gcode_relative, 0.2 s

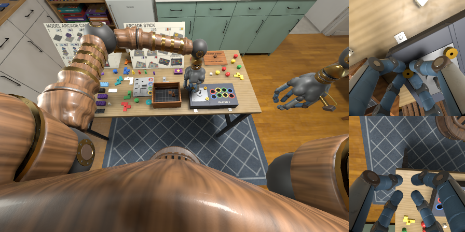R 448 -524 999, 0 0 -100, 55 84 0, 30, tips 0 -25 178, 25 0 179, 0 25 179, -24 0 178. L 601 -69 869, -2 -4 -100, 43 -90 3, 18, tips 0 20 177, 18 1 176, -2 -18 176, -21 0 178. Base. Camera 77 1 1523, 41 5 -91, 11 -99 0

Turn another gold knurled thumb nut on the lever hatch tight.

T1 G91 G1 X0.0 Y0.0 Z0.0 A0.0 B0.0 C0.0 S30.3
T2 G91 G1 X0.5 Y0.6 Z-0.7 A0.0 B-0.1 C0.7 S21.1
T2 M100 (thumb) 0.0 1.6 0.2
T2 M100 (index) 1.7 -0.1 0.1
T2 M100 (middle) -0.3 -1.6 0.2
T2 M100 (ring) -1.7 0.0 0.2
